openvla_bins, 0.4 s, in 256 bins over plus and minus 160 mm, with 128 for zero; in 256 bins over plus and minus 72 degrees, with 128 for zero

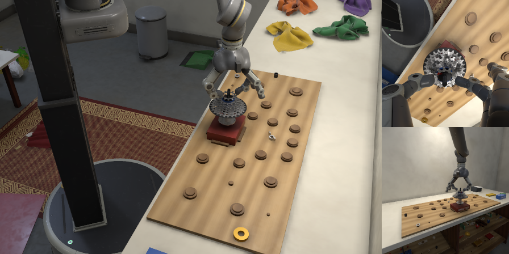R 123 -104 1315, 1 77 64, 96 -19 21, 41, tips 0 -34 158, 30 100 173, 0 30 160, -30 100 173. Base. Camera 924, -1 -77 -64

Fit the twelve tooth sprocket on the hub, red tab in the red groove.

128 132 132 128 127 128 44 128 128 128 128 128 128 128 128 128 128 128 128 128 128 128
